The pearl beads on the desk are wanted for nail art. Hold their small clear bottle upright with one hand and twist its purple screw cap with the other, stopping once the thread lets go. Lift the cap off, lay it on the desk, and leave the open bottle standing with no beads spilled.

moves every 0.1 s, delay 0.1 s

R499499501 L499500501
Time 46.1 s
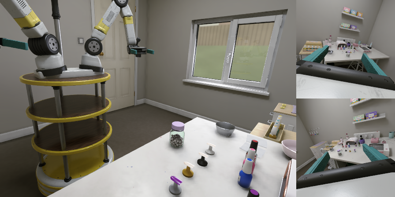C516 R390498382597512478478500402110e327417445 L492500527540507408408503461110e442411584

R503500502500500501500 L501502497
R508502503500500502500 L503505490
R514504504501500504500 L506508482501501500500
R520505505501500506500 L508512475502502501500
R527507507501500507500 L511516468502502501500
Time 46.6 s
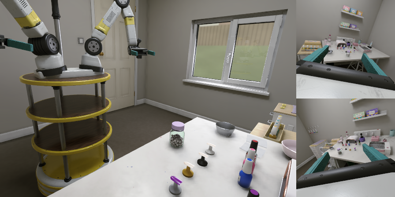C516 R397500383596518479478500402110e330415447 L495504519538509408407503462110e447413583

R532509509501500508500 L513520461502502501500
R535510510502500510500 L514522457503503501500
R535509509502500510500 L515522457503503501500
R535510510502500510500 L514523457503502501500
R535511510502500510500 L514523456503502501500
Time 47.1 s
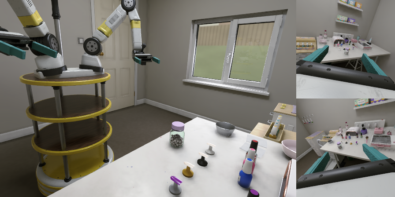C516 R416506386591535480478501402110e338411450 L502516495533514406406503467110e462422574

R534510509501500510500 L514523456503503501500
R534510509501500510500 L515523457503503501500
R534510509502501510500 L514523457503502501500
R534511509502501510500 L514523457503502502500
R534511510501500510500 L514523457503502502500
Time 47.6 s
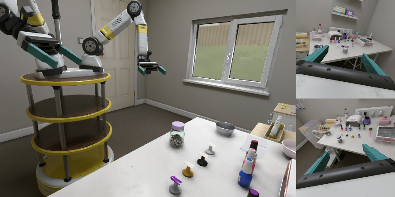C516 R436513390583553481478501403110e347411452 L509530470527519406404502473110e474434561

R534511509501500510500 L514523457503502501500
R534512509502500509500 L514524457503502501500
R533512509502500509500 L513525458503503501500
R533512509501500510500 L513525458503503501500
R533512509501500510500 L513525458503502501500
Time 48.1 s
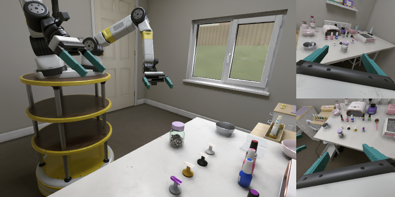C516 R456520394572568484478500402110e360413450 L516544445521525405402501479110e483449545

R533513510502500510500 L513525458503502501500
R533514510502500510500 L512526458503502501500
R532515509502501510500 L512527459503502501500
R531515509502501510500 L512528459503502501500
R529514509501500509500 L510527463503502500500
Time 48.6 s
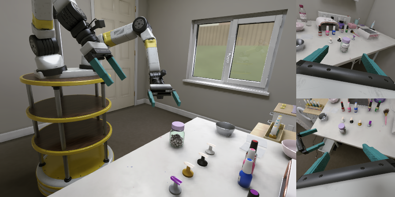C516 R475528398557581488478501402110e386419456 L522559421516530406401500483110e486466529

R526513508501500508500 L508524468503502500500
R521512506501501506500 L507521474502502501500
R517511505501501505500 L505518478
R512508504501500504500 L503514484501500500500
R509506503500500503500 L501510489502500500500
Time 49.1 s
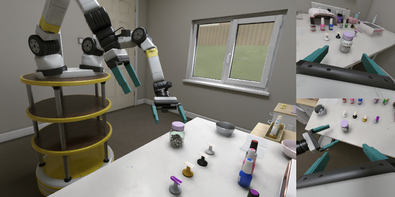C516 R487535401547588490478500402110e403428462 L525571406512533406401500487110e485481518

R504503502 L500506494
hold
R499499500500500500500
L499499501
hold
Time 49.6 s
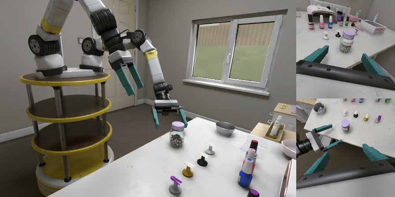C516 R489536401546588489478500403110e405429463 L525573404512534407401500487110e485482516

hold
hold
R497498500 L498498501
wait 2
L499499500
hold
L499500499500501500470
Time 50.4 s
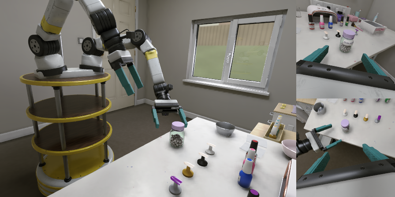C516 R488535401546588489478500403110e404429463 L525573404512534407401500487110e485482517

L499502494
L501505487
L503507478
L504508473
L503507470
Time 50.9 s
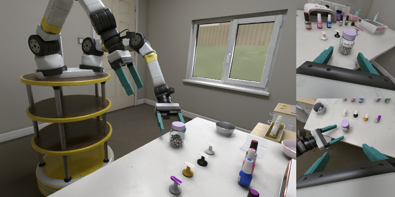C516 R488535401546588489478500403110e404429463 L526576395511535407401499488080e482490510

L504505471
L503502474
L503500479
L502500485
L501500490
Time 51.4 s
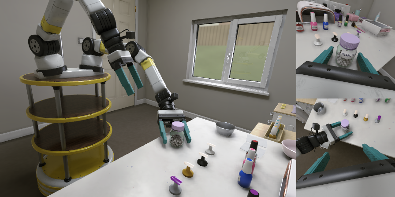C516 R488535401546588489478500403110e404429463 L528578382511535407401499488080e476501501

hold
hold
L499498501
L499498501500500499460
L498499501500500499460
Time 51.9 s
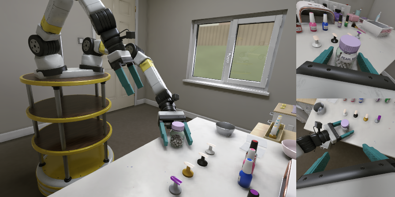C516 R488535401546588489478500403110e404429463 L528578380512535407401500488080e475503499

L498499501499499500460
L499499501500499500460
L499499502500500500460
L498499501500501500490
R499500501500500501460 L497497502500500500490
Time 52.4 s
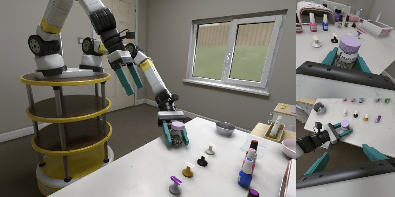C516 R488535401546588489478500403110e404429463 L528578380512534407401500488053e475503500

R500501502501500503500 L494491504500500500490
R500501503501500506500 L489485507
R500503504502500510500 L477484513500500500500
R502505505502500513500 L467486518
R503507506502500514500 L464489521
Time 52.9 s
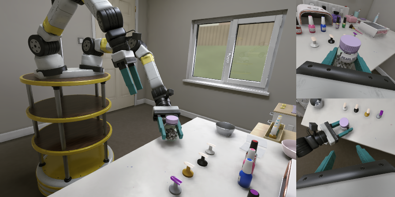C516 R489537402532594493478500402070e412435466 L520572386513534407401500487053e480489506

R504509507503500513500 L463493521e502473509
R504512507503500513500 L462495520
R505516507502500513500 L463497519
R507519509502500512500 L468498517
R506520508501500510500 L474499514
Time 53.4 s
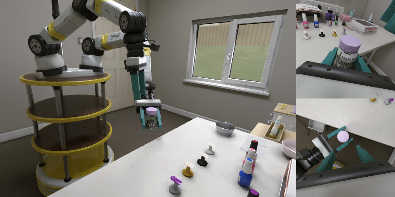C516 R493545406507600499478500403070e425454465 L501570398512534407401500487053e480474510

R504518507501500507500 L480500510
R502513505501500504500 L486500506
R501506502 L493500503
hold
hold
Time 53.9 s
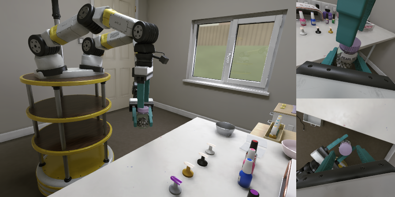C516 R495551408500600500478500403070e428464464 L496571401512534407401500487053e480472511

R498499501
hold
hold
L498499499
hold
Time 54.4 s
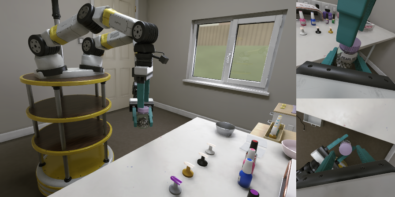C516 R495551408500600500478500403070e428463464 L495571401512534407401500487053e480472510

hold
R499500501
R498507501
R498515500
R498515500
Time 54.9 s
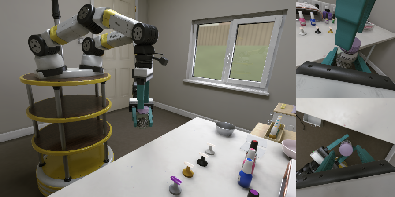C516 R495555408500600500478500403070e428465464 L495571401512534407401500487053e480472510

R498511500
R498505501
hold
hold
R499499500500500500460
R499499500500500500460
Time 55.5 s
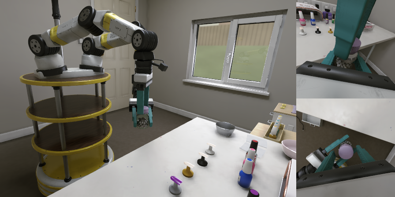C516 R495558408500600500478500403070e429467463 L495571401512534407401500487053e480472510

R498499500500500500460
R498499501500500500460
R498499501500500500460
R499499501500500500490
R499499501500499500490
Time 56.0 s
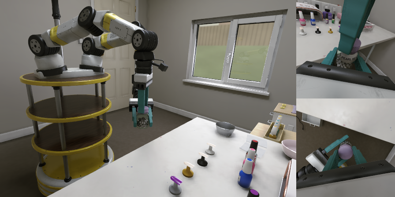C516 R495558408500600500478500403044e429467463 L495571401512534407401500487053e480472510

R498499501500493500490
R498499501500485500500
R498499501500475500500
R498499501500466500500
R498499501500458500500
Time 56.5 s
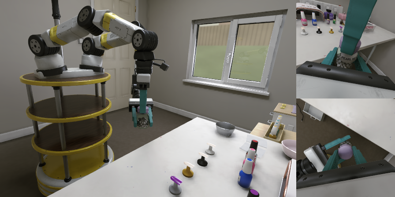C516 R495558408500600500512500401044e428466462 L496571401513534407401500486053e479472510

R498499501500452500500
R498499501500450500500
R498499501500450500500
R499499500500450500500
R499499500500450500500
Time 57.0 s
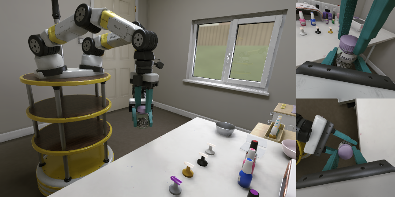C516 R495558408500600500587500451044e426465459 L495571401512534407401500487053e480472510

R498499501500450500500
R498499501500450500500
R499499501500450500500
R499499500500450500500
R499499500500450500500
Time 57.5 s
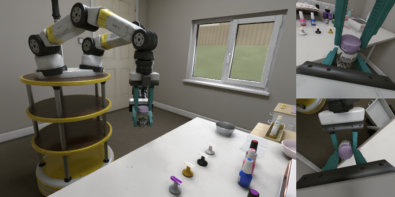C516 R494558408500600500590501544044e423464455 L495571401512534407401500487053e480472510

R499499501500450500500
R499499501500450500500
R499499501501450500500
R499499501501450500500
R498499501500450499500
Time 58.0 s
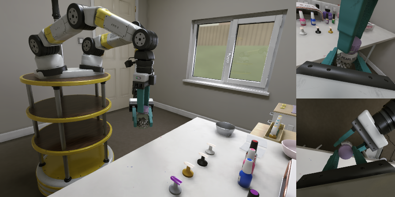C516 R495557408499600500515500599044e421464451 L495571401512534407401500487053e480472510

R498499501500450499500
R499499501500450500500
R499500501500450500500
R499499501501450500500
R499499501501450500500
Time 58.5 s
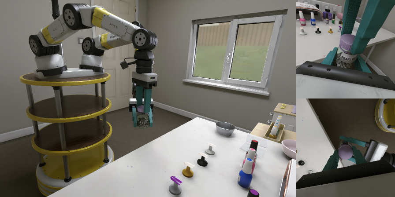C516 R494557408500600500428500569044e419465447 L495571401512534407401500487053e480472510

R499499501500450500500
R499499502500450499500
R499499502500452499500
R498499501500461500500
R498499501501472500500
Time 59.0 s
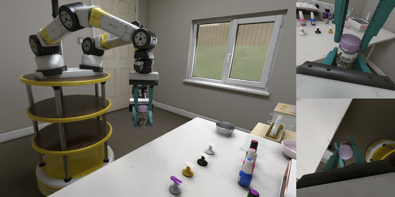C516 R494557408500600499401500487044e417465444 L495571401512534407401500487053e480472511

R499497501501485500500
R499494501500495500500
hold
hold
hold
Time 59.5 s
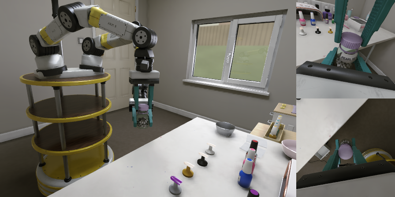C516 R495556408500600500404500473044e416465444 L495571401512534407401500487053e480472510

R498493500
R498486498
R498482491499499499500
R497482483497498498500
R495485472495496498500 L503498499
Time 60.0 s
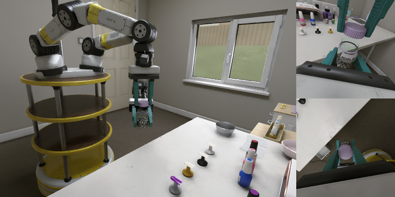C516 R494549404501600498404501472044e415463444 L495571401512534407401500487053e480472510

R495489464494495498500 L507498496
R496498460494495497500 L512499493
R497507460494495496500 L516499491
R498516462493494497500 L520498489
R499521466493494497500 L524498487
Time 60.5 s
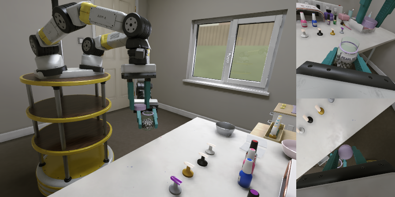C516 R492550382507599487407501462044e413470439 L503570396512534407401500487053e480476510

R500527471493495496500 L525499486
R501530475493495496500 L525499486
R502533481493494497500 L525500486
R502535485493495497500 L526501486
R502532490494496497500 L525502486
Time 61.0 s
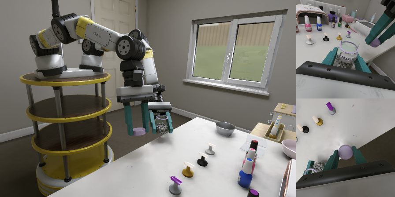C516 R493568369513596476412500453044e413480435 L517571387511534407401500488053e480486507

R502526494496496497500 L524503487
R501519497497497498500 L520505489
R500514498497498498508 L516506492
R500512500 L509507495
R499510501 L504507498
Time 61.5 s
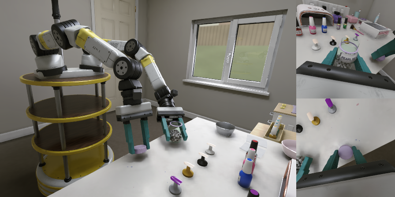C516 R494579366518594471414500448044e413485434 L528575380512535407401500488053e477499501

R499507501 L501506499
R499503500 L499505500
R499502500 L498504501
R499503500 L498503502
R499503500
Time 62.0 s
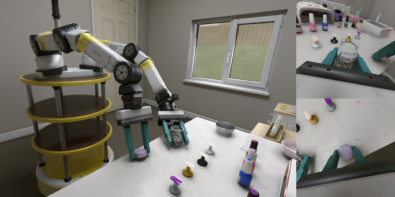C516 R494582366518594471414500448045e414488434 L528578380512534407401500487053e476503500

L499500501
hold
hold
R498502500
R498503500500500500525 L498500501500500500527
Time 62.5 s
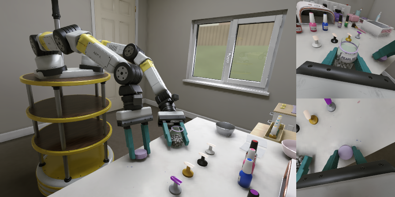C516 R494582366518594471414500448045e414489434 L528578380512534407401500487053e476503500

R498503500
hold
hold
hold
L498498501
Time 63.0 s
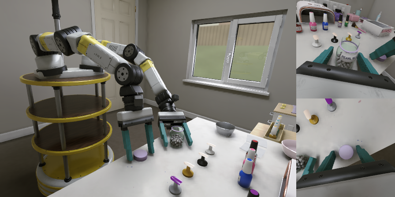C516 R495582366518594471414501448069e414490435 L528579380512534407401500487080e476504500

R496500500 L498498503
R495493501 L497497510501500500500
R494482503 L496495519503500500530
R493468505498500498500 L494491529505500501500
R490460506497500496540 L492488537506500501500
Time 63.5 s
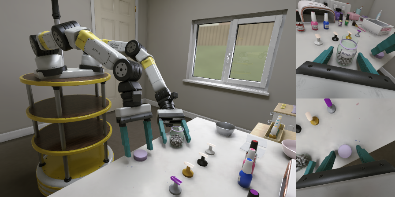C516 R493576367519593470414501449070e411479434 L527577387512538408401500487080e480494506

R488457506495500494500 L492486540506500501500
R486458506494500493500e485445510 L492483539506500501500
R485459507492500490500 L492480536507501502500
R484461506490500488500 L492478534507501502500
R484468506490499488500 L494478528506500501500
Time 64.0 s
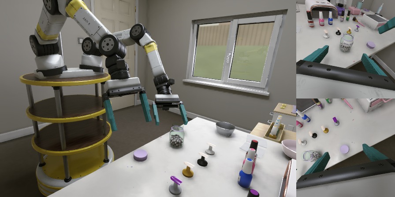C516 R486553370533584456415507448110e403446442 L525567408511549414401500487110e483470519

R485474506491500489500 L495480522505500501500
R488481504493500491500 L496485515504501501500
R492485503494500493500 L497489510
R494492500 L498494505501500500500
L498497502
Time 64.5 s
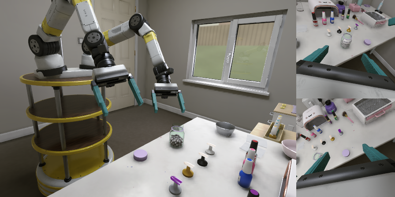C516 R481543372545572447417513446110e409435461 L524560416511554417401500487110e481459523

R498499499
hold
hold
hold
hold
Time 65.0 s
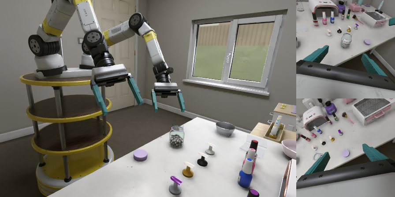C516 R481543372545572447416512446110e409435461 L524560416511554417401500487110e481459523

hold
hold
hold
hold
hold
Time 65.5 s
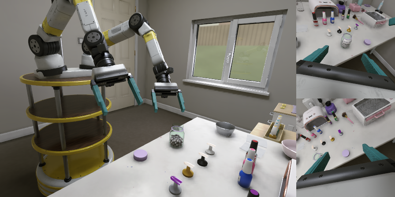C516 R481543372545572447416512446110e409435461 L524560416511554417401500487110e481459523

done
